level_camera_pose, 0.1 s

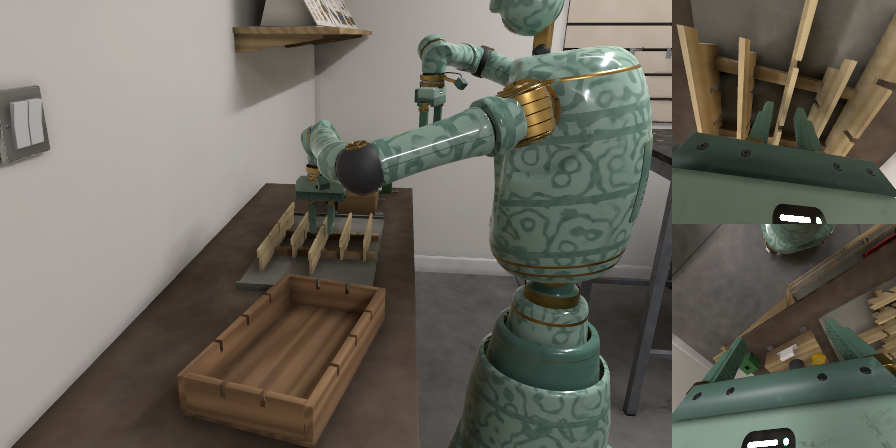R 261 249 1498, 0 100 0, -45 0 -89, 110. L -33 430 1206, 0 100 0, -99 0 15, 30. Base. Camera 497, 0 33 94, 100 0 0
R565562625500600500455500411110 L492607551500600500401500515030 B500500500

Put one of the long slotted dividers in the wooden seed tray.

L492612551500600500401500515030
